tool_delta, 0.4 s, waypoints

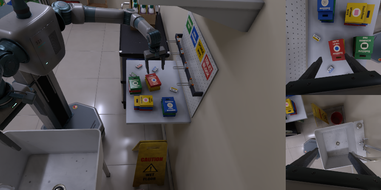R -348 568 286, 0 100 0, -29 0 -96, 128. L 142 835 897, 15 99 2, -94 15 -30, 96. Base. Camera 974, 5 78 62, 100 -7 0

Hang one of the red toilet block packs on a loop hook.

R500501500500500500500 L530517526483496497500 B500500500
